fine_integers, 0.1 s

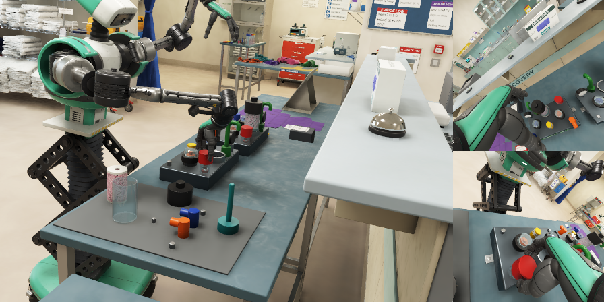R 509 -186 110, 0 1 -100, -60 80 1, 51, tips 15 13 124, 24 79 126, 6 80 126, -10 40 66, -22 39 60. L 426 252 447, 0 1 -100, -100 0 0, 96, tips 15 12 123, 21 -106 124, 4 -106 125, -13 -107 122, -28 -104 102. Base. Camera 818 -1459 575, -18 93 -33, 97 21 8
50871,-18554,10979,-10001,29766,134,5111,1483,1347,12441,2402,7943,12551,603,7972,12557,-958,4043,6626,-2150,3880,5966,42649,25225,44686,-22207,22157,51,9600,1507,1201,12308,2108,-10566,12423,399,-10620,12530,-1252,-10690,12154,-2813,-10441,10220,0,0,0

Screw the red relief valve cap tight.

50911,-18564,10935,-16578,26716,-53,5106,1479,1358,12436,2402,7843,12551,603,7872,12557,-959,4060,6602,-2134,3882,5976,42631,25233,44684,-22212,22167,45,9600,1507,1201,12308,2108,-10566,12423,399,-10619,12530,-1252,-10691,12154,-2813,-10440,10220,1,4,2
